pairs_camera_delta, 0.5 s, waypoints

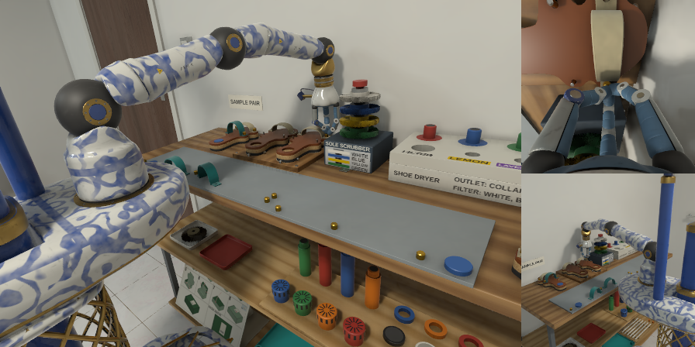R 221 -143 1025, 15 89 43, 93 -28 24, 0, tips 0 -1 142, 6 5 146, -6 5 146. Base. Camera 370, -10 -91 -40

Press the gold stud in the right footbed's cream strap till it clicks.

position x=+4 y=-7 z=-3 rotation rx=-0.5 ry=-0.1 rz=+0.6 grip=+58 thumb thumb_x=+0 thumb_y=+29 thumb_z=-24 index index_x=-41 index_y=-26 index_z=-51 middle middle_x=+41 middle_y=-25 middle_z=-50 | base forward=+0 left=+0 turn_left=+0.0
